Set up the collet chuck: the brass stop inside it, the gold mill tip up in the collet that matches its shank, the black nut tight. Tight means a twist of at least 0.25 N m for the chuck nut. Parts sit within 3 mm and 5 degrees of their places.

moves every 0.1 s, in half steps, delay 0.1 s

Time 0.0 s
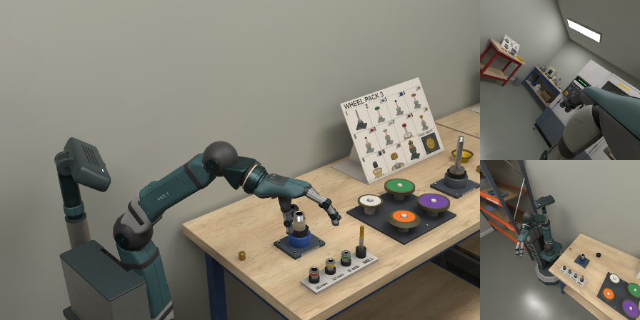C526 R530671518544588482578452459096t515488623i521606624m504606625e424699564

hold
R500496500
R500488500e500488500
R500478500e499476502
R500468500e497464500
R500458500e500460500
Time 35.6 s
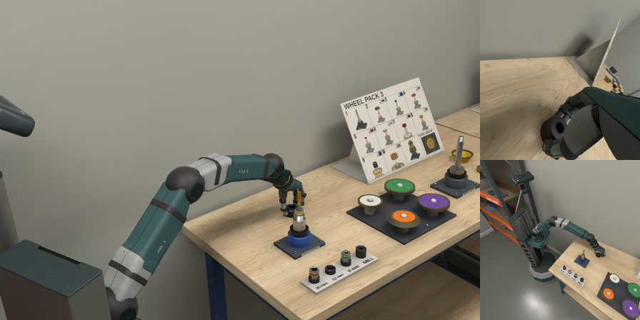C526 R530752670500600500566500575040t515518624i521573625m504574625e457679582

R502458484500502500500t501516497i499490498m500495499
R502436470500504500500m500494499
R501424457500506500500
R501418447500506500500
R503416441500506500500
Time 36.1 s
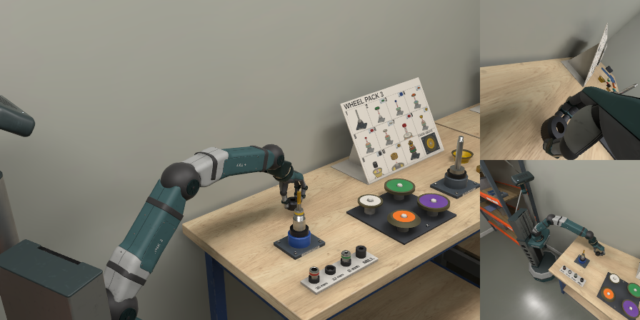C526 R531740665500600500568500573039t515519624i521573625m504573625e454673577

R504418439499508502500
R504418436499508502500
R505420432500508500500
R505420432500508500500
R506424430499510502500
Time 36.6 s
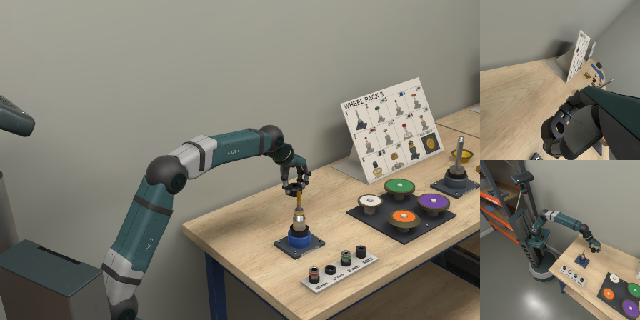C526 R531719648500600501573499568039t515519624i521573625m504573625e448662565

R505428427499510502500
R505438425500510500500
R503454431500510500500
R505484449
R504510466497504500500
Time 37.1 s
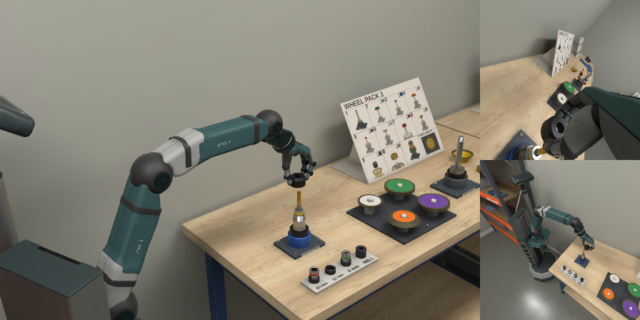C526 R532702630500600501579499561039t515519624i521573625m504573625e442656555

R504514484
hold
hold
hold
hold
R498514499498498499500
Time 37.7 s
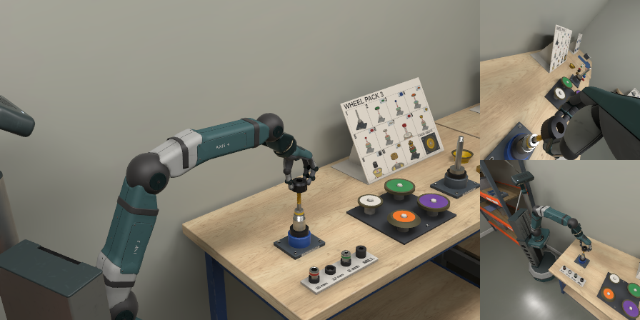C526 R533704626500600500580500560039t515519624i521573625m504573625e441655553

R497532498498496499500
R496542499
R497542500
R500542500
R500542500
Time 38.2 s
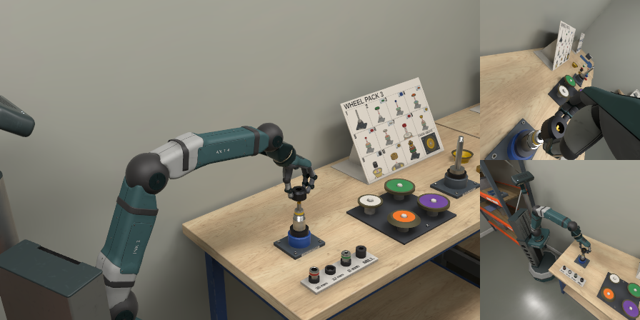C526 R532712625501600499579500561039t515519624i521573625m504573625e440655553

R500544500
R500544500t500515497
R500536500
R501526498
R498514499
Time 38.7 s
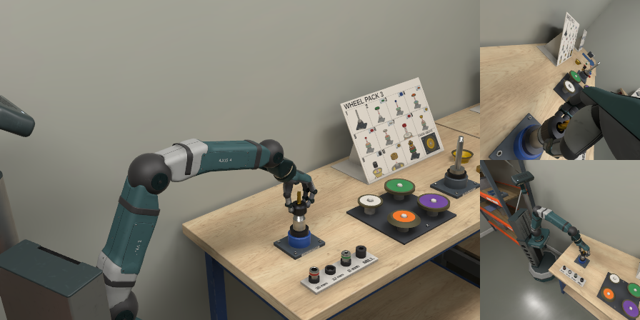C526 R532723626501600499579500561039t515519624i521573625m504573625e441655553

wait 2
Rt500511498i500492499m501496499
R501500498500500500500t500504500i500497500m500498500
R500500497502502501500t500499500i500501500m500501500
R499502494502504501500t500497500i500503500m500503500
R491502489t500496500i500504500m500504500
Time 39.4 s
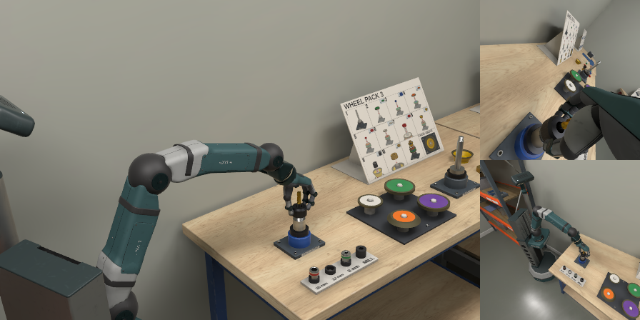C526 R532725625501600499580500560041t515518624i521574625m504575625e442655553

R484502481502502501500
R496502465500506500500
R517502453499510502500m500497499
R543502481i498490499m500496499
R556500525i499489499
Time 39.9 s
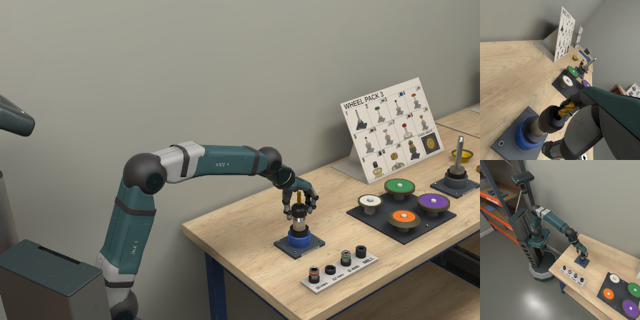C526 R533725619500600500582499557053t515515624i522587625m504580625e439654551

R525502547500494500500i500497500m500501500
R480500545500490500500i500501500
R462496549501488498500i500502500
R464500553501490498500t508506500i500502500
R456502517501494498500t508510500
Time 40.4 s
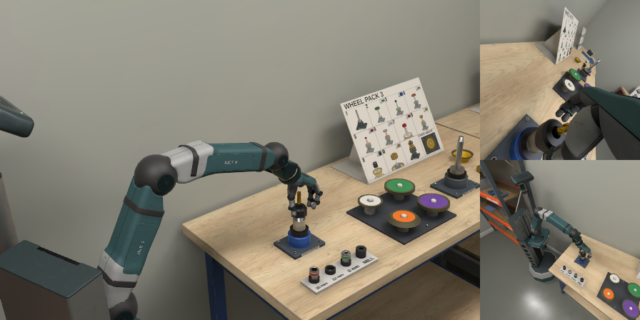C526 R535725628500600499580500560057t509506624i520578625m504580625e445657556

R444500472t505510500
R472496453500504500500t500502500
R520498455499510502500t498499500
R538502446499514502500m499491499
R535502441499514502500m499489499
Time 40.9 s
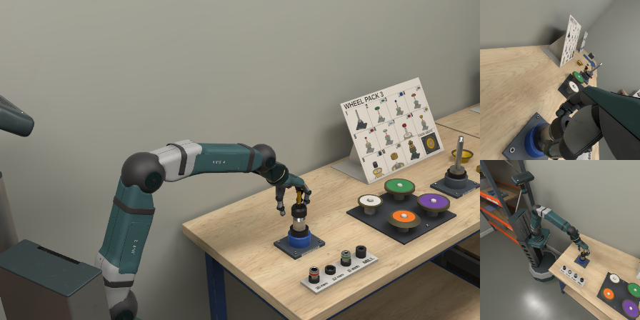C526 R529725625501600500579499561053t516516624i521581625m504588626e439654552

R546502477i499492500m500491499
R558502522i500489501m500498500
R527502544500496500500i500496500m500502500
R480500545501490498500i501500500
R461496551501488498500i500502500
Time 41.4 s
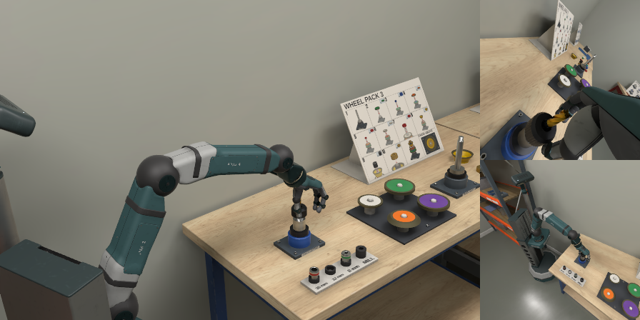C526 R539726624499600500582501557051t512512624i521578626m504578625e446657555

R466500554500490500500t507505501
R456502517500494500500t507509501
R444500472t504509500
R472496453501504498500t501503500
R520500455500510500500t499499500
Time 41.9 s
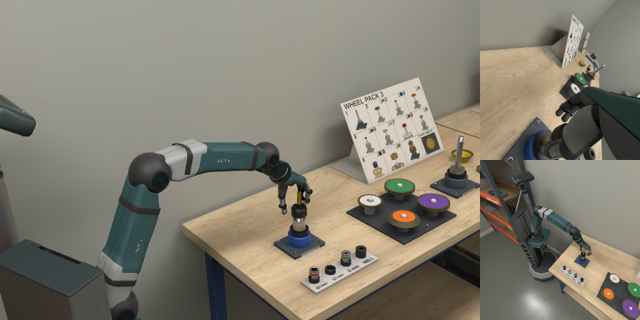C526 R527725629500600500578500563050t517515625i521580626m504580625e439655553

R538504446499514502500t498498500m499491499
R536502442499514502500m499489499
R547500475i499492500m500491499
R559502520i499489500m500498500
R529504543500496500500i500496500m500501500
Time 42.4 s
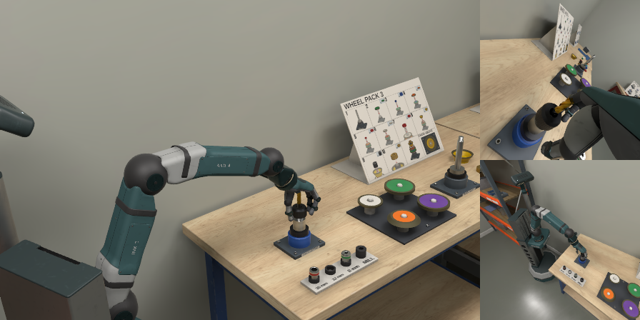C526 R535725619500600500583500556051t515514624i521582626m504578625e441655551

R480502545500490500500i500500499m500502501
R461496551501488498500i500501500m500502500
R463498555501490498500t507505500
R456502517500494500500t507509500i500501500
R444500472500498500500t504509500
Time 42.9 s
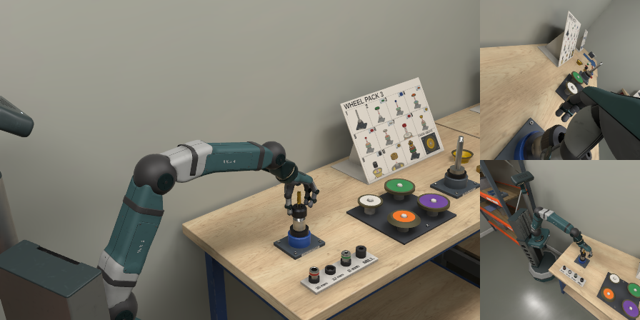C526 R533726631500600500579500562056t514508624i521579625m504579625e444657557

R472496453500504500500t500502500
R520498455500510500500
R538504446499514502500t498498500m499491499
R536502442499514502500m499489499
R547502475i498492500m500490499
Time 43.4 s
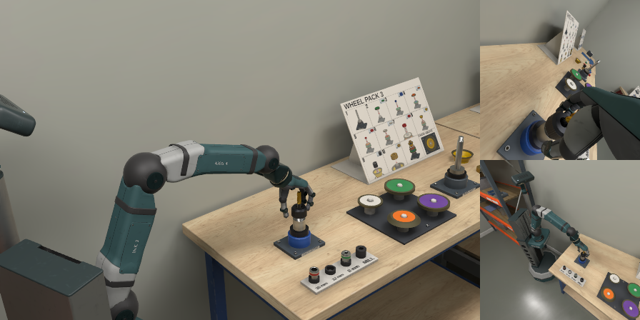C526 R531725623500600500581499559056t516515624i523586625m504585626e439654551

R559502520i499489500m500497500
R529502543500496500500i500496500m500501500
R480500545501490498500i500500501m500503500
R461496551501488498500t503502500i500501500
R463500555500490500500t507506501i500501500
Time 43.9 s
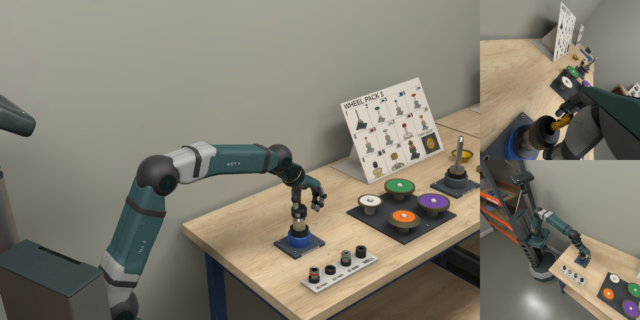C526 R537726625500600500581500559054t509509624i521579625m504578625e445657555

R456502517500494500500t507509501
R444500472t504509500
R472496453501504498500t500502500
R520500455500510500500t499499500
R538504446499514502500t498498500m499491499
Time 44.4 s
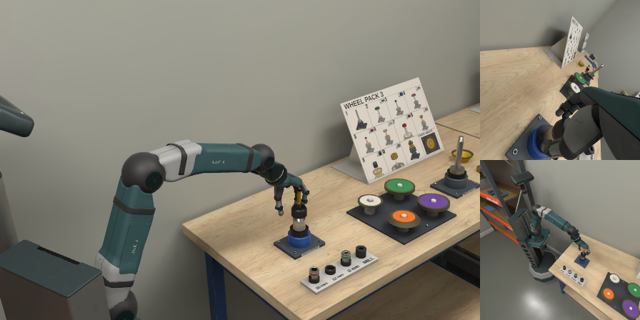C526 R526725627501600500578499562052t517516625i521579625m505588626e438654552

R536502442499514502500m499489499
R547502475i498492500m500490499
R559502520i499489500m500497500
R529502543500496500500i500496500m500501501
R480500545500490500500i501500500m500503501
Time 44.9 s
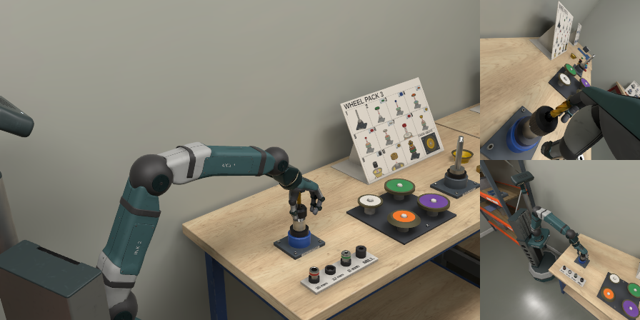C526 R538726621500600500583500556049t515514625i521579625m504576625e444656553

R461496551501488498500i500501500
R463500555501490498500t507505500i500501500
R456502517500494500500t507509500
R444500472t504509500
R472496453500504500500t500502500
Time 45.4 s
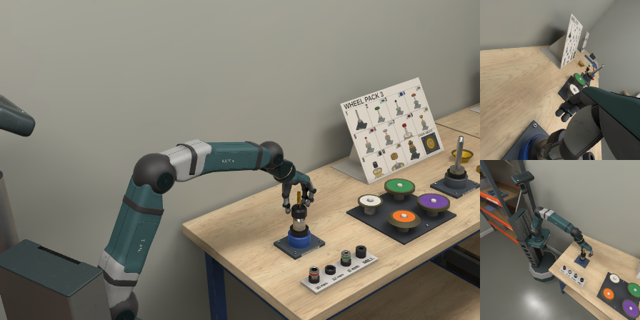C526 R531726631500600500578500563051t516513624i521579625m504579626e442656556

R520500455500510500500m500500499
R538504446499514502500t498498500m499491498
R531502436499514502500m499489498
R517500453i498492500m500490499
R506502477i498488500m500497500
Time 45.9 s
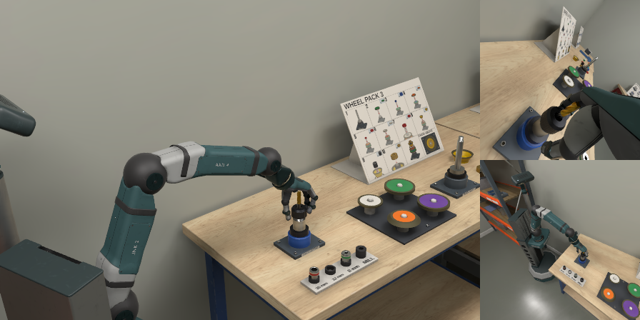C526 R532726619500600500582500557055t515514624i522589625m504580625e439654550

Ri499488499m500501500
R498500499500500500500i500490499m500503500
R504498505
R529498525i501494500
R549500545500498500500
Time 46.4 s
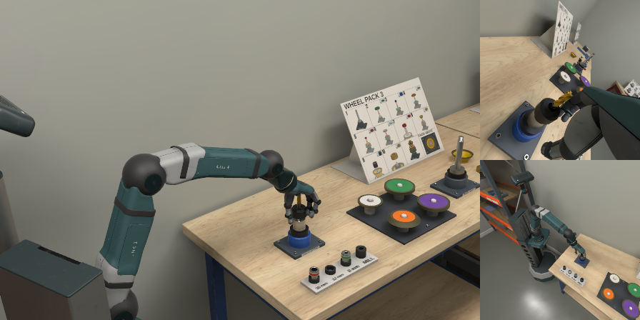C526 R533726616500600500583500555050t515514624i520578625m504579625e439654550

R524502552500494500500i501501500
R481502548500490500500i500504500
R461498551501488498500t503502500i500505500
R463498555501490498500t507506500
R456500517500494500500t507510500
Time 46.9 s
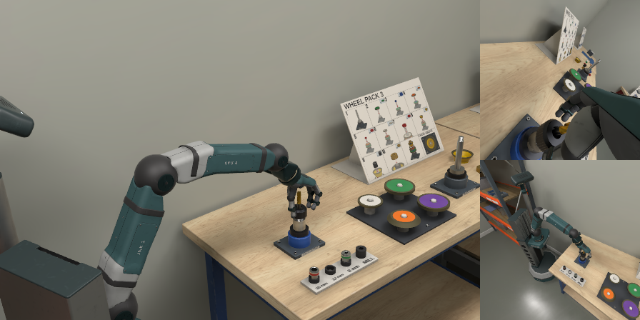C526 R534726628500600500580500561057t510506624i521578625m504579625e445657556

R444500472t504509500
R472498453500504500500t500502500
R518500454500510500500t499499500
R538504446499514502500t498498500m499491499
R538502441499514502500m499489499
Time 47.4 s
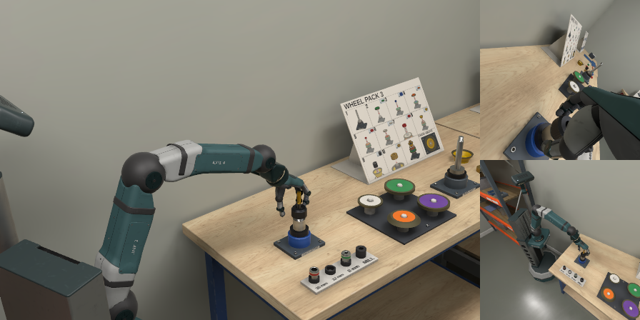C526 R528726625501600500579499561054t516516624i521581625m505588626e439654552

R547502475i499492500m500490499
R559502520i499489500m500497500
R529502543500496500500i500496500m500501500
R480500545501492498500i500500501m500503500
R461496551501488498500i500501500
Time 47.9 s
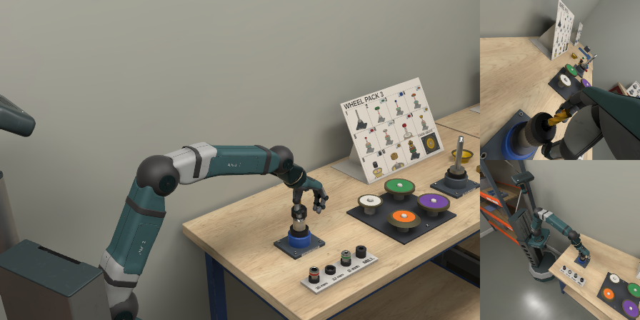C526 R539727624499600499582501557051t512512624i521578625m504577625e446657555

R463500555500488500500t507505501i500501500
R456502517t507509501
R444500472t504509500
R473496451501504498500t500502500
R520500455500510500500t499499500
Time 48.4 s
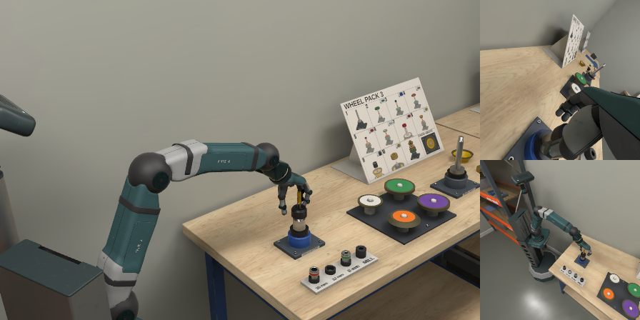C526 R527726629500600500578500563050t517515625i521579625m504580625e440655554

R538504446499514502500t498498500m499491500
R536502442499514502500m498489499
R547502475i498492500m499490499
R559502520i499489500m500497500
R529502543500496500500i500496500m500501500
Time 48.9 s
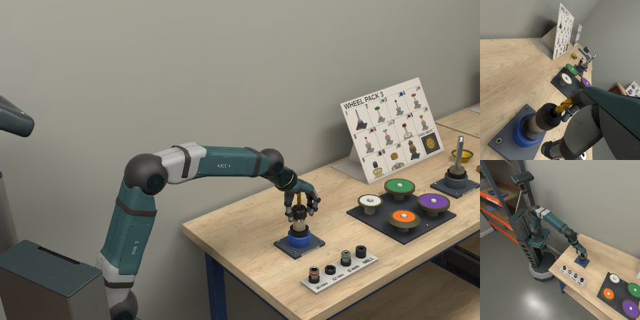C526 R534726619500600500583500556051t515514625i521582625m504578625e441655552

R480502545500490500500i501500500m500503500
R461498551501488498500i500501500m500502500
R463500555501490498500t507505500
R456502517500494500500t507509500
R444500472500498500500t504509500
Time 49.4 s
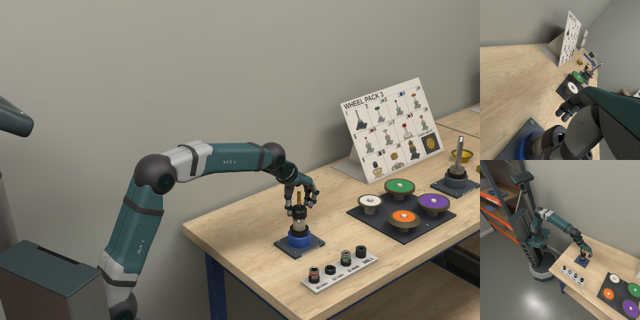C526 R533726631500600500579500562056t514508624i521579625m504579625e444657557

R472496453500504500500t500502500
R518498454500510500500t499499500
R538504446499514502500m499491499
R538502441499514502500t499499500m499488499
R547502475m500490499
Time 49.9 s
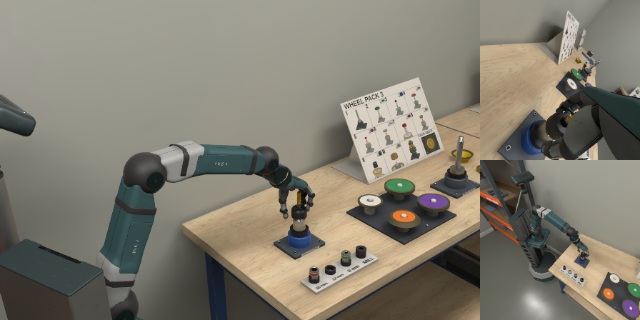C526 R530726623500600500581499559057t516515624i522587626m504586626e439654551

R559502520i499489500m500497500
R529502543500496500500i500496500m500502500
R482500546501490498500i500499500
R461496551501488498500i500501500
R463500555500490500500t507506500
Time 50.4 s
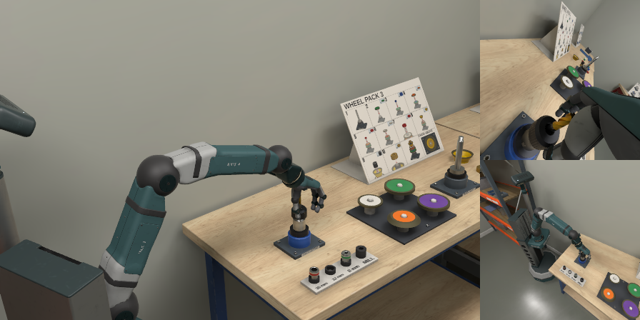C526 R537726625500600500581500559054t509509624i521578625m504579625e445657555

R456502517500494500500t507510500
R444500472t504509500
R472496453501504498500t500502500
R518500454500510500500t498499500
R538504446499514502500t498498500m499491499
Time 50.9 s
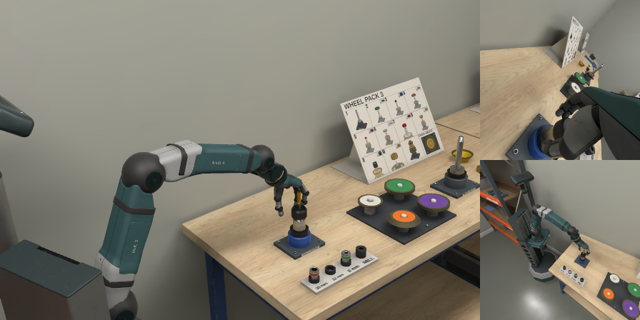C526 R526726627501600500578499562052t517516624i521579625m505587626e438654552

R534500438499514502500m499489499
R527498463i498492500m500490499
R525498496499504502500i499488499m500497499
R516496516506510505500i500491499m500501500
R502492521513518507500i500497500m500503500
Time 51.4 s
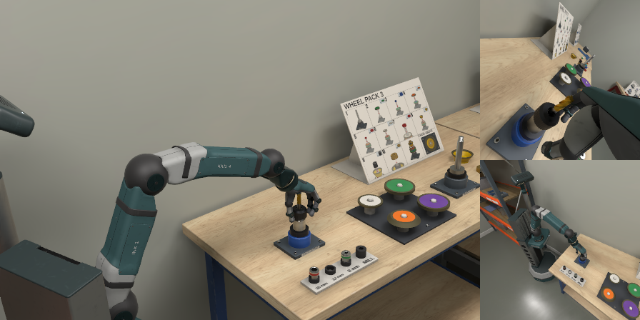C526 R534726619500600500583500556049t515515624i521580625m504577625e441655551

R493488520516520509500i500501500
R492490514516522509500i500503500
R497494508517524507500i500502500
R499496502517522507500
R500498500511514505500
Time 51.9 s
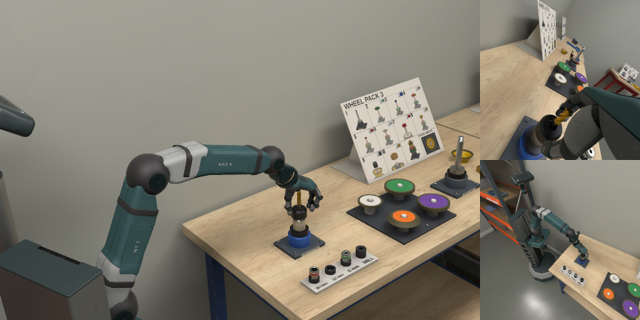C526 R534724623494599515592500539050t515514624i521579625m504580625e441655552

hold
hold
R500498500500500500500
Rt500497501i500504501m500495499
Rt500489502i498513502m500483489
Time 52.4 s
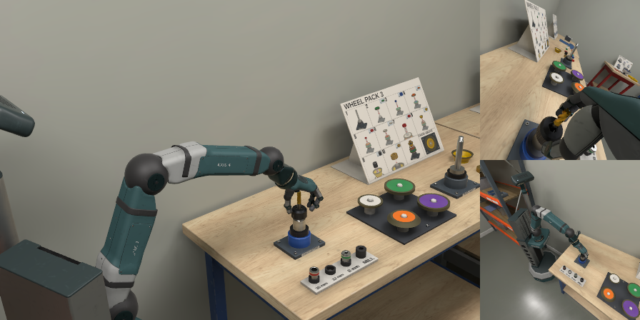C526 R533723624493598519594500533050t515514624i521579625m504579625e440654551

Rt500480500i496519500m501470471
Rt500478498i495518498m502471458
Ri496513497m502484465
Rt500492498i498507498m501495480
Rm500499492
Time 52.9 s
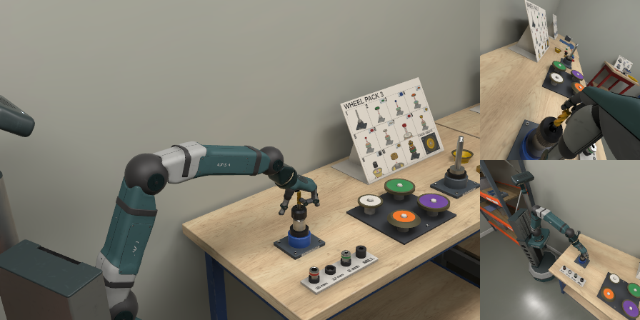C526 R533723624493598519594500533070t515489624i515604624m506544580e440654551

hold
R500502500t500505501i500491501
R500506503497494498500t500511501i500483501
R498510506492490497500t500515501i500484501
R498510506492486497500t500513500i500487500
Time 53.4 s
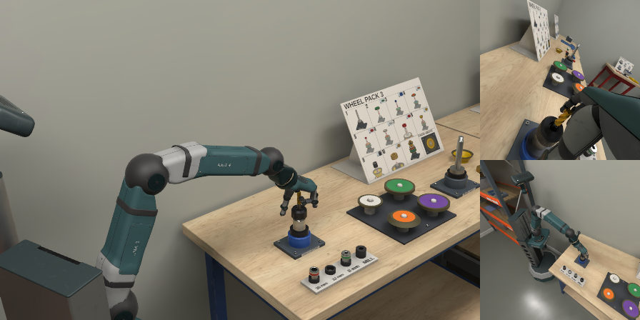C526 R534724624493598518593500536057t515496624i515592625m506544575e440654551

R498510506492488497500t500512500i500494500
R499506504495492497500t500511500i500495500
Rt500505500i500496500
Rt500504500i500496500
Rt500501500m500500499
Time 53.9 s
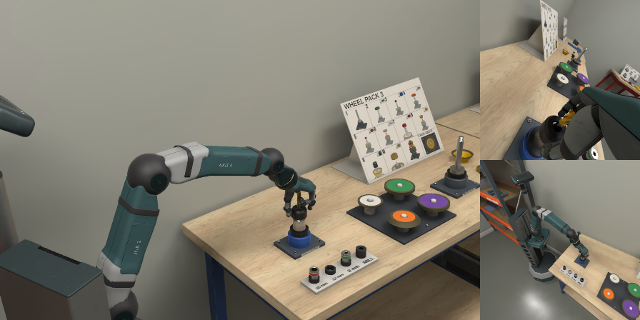C526 R533726625495599513591500542036t515512624i515581625m506544575e441655552

Rt500503500i500496500
Rt500504500i500495500
Rt500504500i500495500
Rt500504500i500496500
Rt500504500i500496500
Rt500503500i500497500
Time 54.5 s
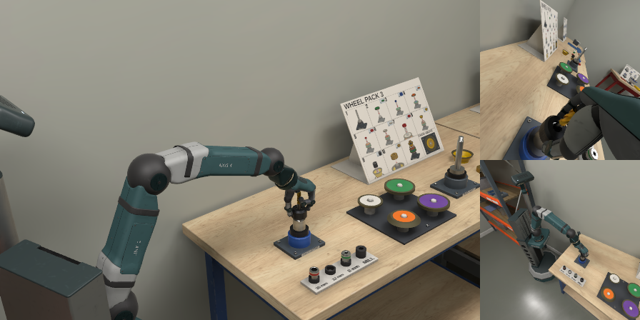C526 R533726625495599513591500542028t515516625i515575625m506544574e441655552

Rt501508499i501492499m500500498
Rt501514497i501486497m500500497
Rt501515497i501485497m500500497
Rt501517497i501484497m500500497
Rm500500497
R500500500m500500497
Rm500500497
hold
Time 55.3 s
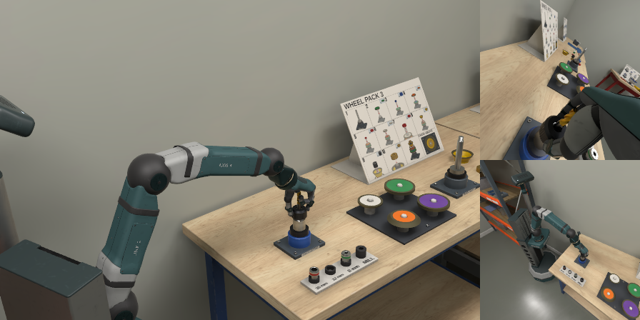C526 R533726625495599513591499542025t514518624i515573625m506544567e441655552

Rm500500497
hold
Rm500500497
hold
Rm500501499
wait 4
Rt501509499i501492499m500500501
Rt500496500i500504500m500500502
Rt498495500i502504500m500500503
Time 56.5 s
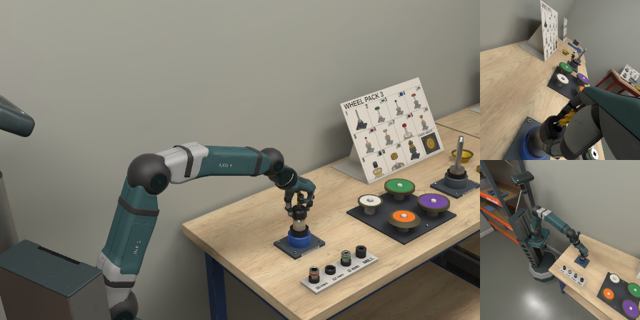C526 R533726625495599513591499542027t514518624i515574625m506545564e441655552

Rt491497500i509502500
Rt483503500i516497500m500500502
Rt481508500i519493500m500500502
Rt487510500i512491500
Rt498512500i503489499m500500502
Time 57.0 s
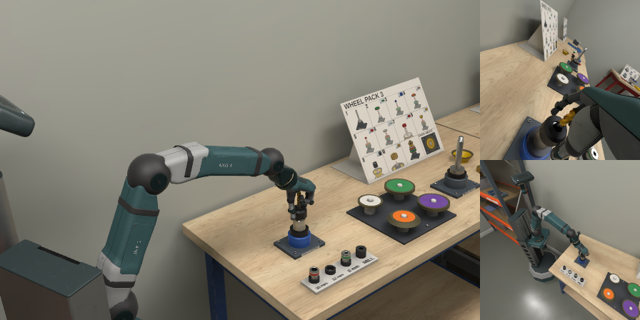C526 R533726625494599513591500542025t495518625i534572626m506545567e441655552

Rt508516500i494485497
Rt512517500i490483496
Rt514511500i491487496
Rt515510500i491487496
Ri490487496m500500501
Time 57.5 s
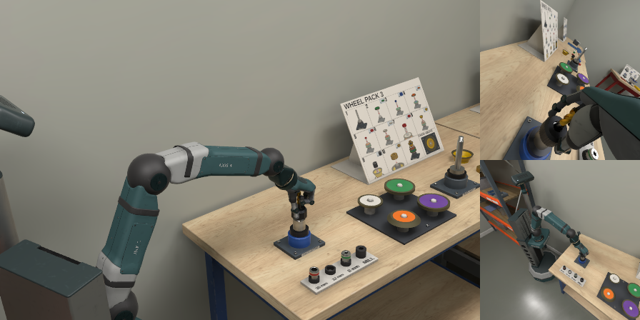C526 R533726625495599513591499542015t496526625i533566625m506545569e441655552

Rt515512498i490488495
R498500499t516513497i490487495
Rt517514497i491487495
Rt517515497i491486496
Rt516516497i492485496
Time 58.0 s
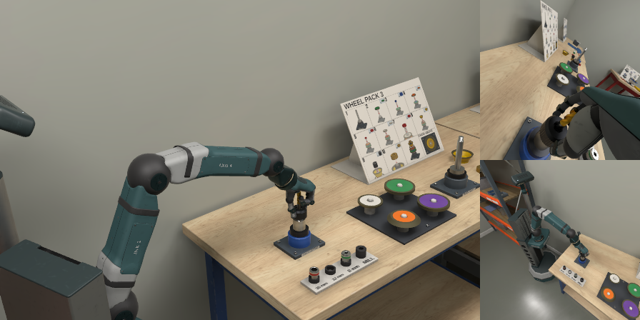C526 R533726625495599513590499543023t504520624i524571625m506545570e441655552

Rt515517496
Rt509498500i496502500
Rt507495500i498505500
Rt505495500
Rt495497500i505502500
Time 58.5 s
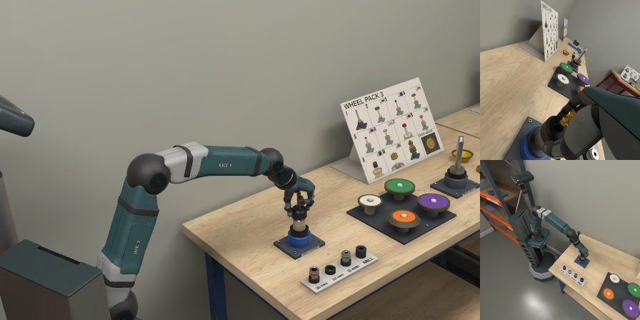C526 R533726625495599513590499543029t514516624i515576625m506545570e441655552

Rt487501500i514498500
Rt481507500i519494500
Rt483509500i516492500
Rt493511500i507490499
Rt505514500i497487498
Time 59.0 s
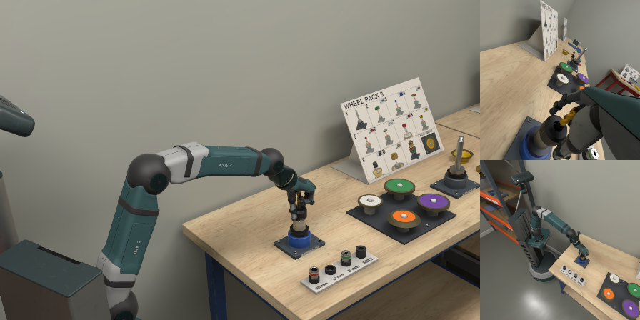C526 R533726625494599513591500542023t493520624i536571626m506545570e441655552

Rt512518500i491483496
Rt514511501i491486497
Rt514510500
Rt515510500i491487496
Rt516510499i490488496
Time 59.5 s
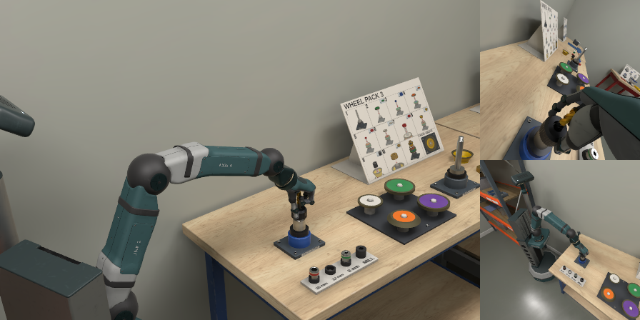C526 R533726625495599513591499542014t496526624i534566625m506545570e441655552

Rt517511498i489488495
Rt519511498i489488495
Rt520513498i490487496
Rt521514498i491486496
Ri492485496
